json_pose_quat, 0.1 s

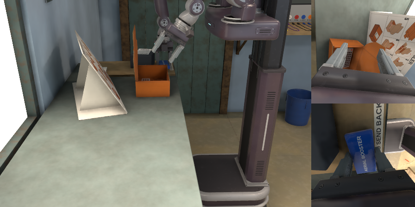R 347 -175 47, -1 0 -100, -100 -8 1, 55. L 363 226 212, 55 7 -83, 82 12 56, 75. Base. Camera 403 1476 574, -1 -91 -42, -100 1 -1
{"right": {"position": [0.347, -0.175, 0.047], "rotation": [0.001, 0.736, -0.677, -0.004], "gripper": 0.055}, "left": {"position": [0.363, 0.226, 0.212], "rotation": [0.192, 0.628, 0.721, 0.219], "gripper": 0.075}, "base": [0.000, 0.000, 0.000]}

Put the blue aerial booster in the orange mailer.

{"right": {"position": [0.347, -0.175, 0.109], "rotation": [0.003, 0.736, -0.677, -0.005], "gripper": 0.051}, "left": {"position": [0.362, 0.226, 0.212]}}
